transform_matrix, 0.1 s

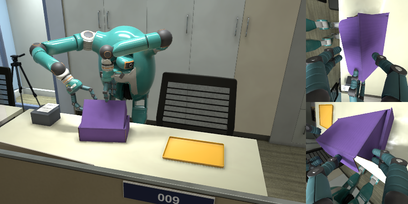R 495 -89 163, 4 65 -76, 25 -74 -62, 74, tips 0 -46 146, 12 45 147, -12 45 147. L 487 30 213, -6 -1 -100, 100 -2 -6, 74, tips 0 46 145, 12 -45 146, -12 -45 146. Base. Camera 1747 441 762, -90 -13 -41, -15 99 2
right matrix: 0.968 0.248 0.040 0.495 0.163 -0.743 0.649 -0.089 0.190 -0.621 -0.760 0.163; gripper: 0.074; thumb: 0.000 -0.046 0.146; index: 0.012 0.045 0.147; middle: -0.012 0.045 0.147
left matrix: 0.024 0.998 -0.061 0.487 1.000 -0.025 -0.013 0.030 -0.015 -0.061 -0.998 0.213; gripper: 0.074; thumb: 0.000 0.046 0.145; index: 0.012 -0.045 0.146; middle: -0.012 -0.045 0.146
base: 0.000 0.000 0.000

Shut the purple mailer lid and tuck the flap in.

right matrix: 0.968 0.245 0.050 0.503 0.156 -0.749 0.643 -0.104 0.195 -0.615 -0.764 0.177; gripper: 0.071; thumb: 0.000 -0.043 0.146
left matrix: -0.029 0.996 -0.085 0.490 1.000 0.029 -0.005 0.017 -0.002 -0.085 -0.996 0.181; thumb: 0.000 0.045 0.146
